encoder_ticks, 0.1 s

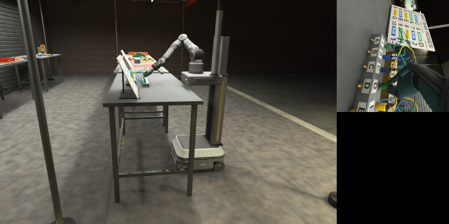R joints 76 56 57 124 -18 -18 -89, 521 -97 885, 54 -31 -78, 66 74 16, 0, tips 8 35 103, 13 51 106, 5 37 57. Torso joints 577. Base. Camera 621 1943 1203, -15 -94 -31, -99 15 2
2917,2689,2694,3454,1838,1848,1030,0,8,35,103,13,51,106,5,37,57,577,0,0,2048

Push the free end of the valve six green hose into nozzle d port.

2910,2684,2688,3449,1845,1856,1033,0,13,37,103,15,41,103,5,37,56,576,0,0,2048
